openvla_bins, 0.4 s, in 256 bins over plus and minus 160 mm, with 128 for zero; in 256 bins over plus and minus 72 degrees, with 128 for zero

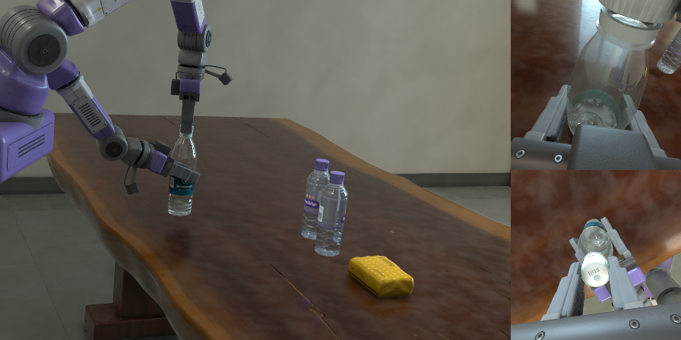R -172 -109 2048, -11 96 24, 9 25 -96, 32. L -171 9 2085, 78 34 52, 46 26 -85, 61. Camera 641, 10 -96 -24

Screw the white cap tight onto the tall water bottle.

128 128 128 120 205 147 74 128 128 128 128 128 128 161
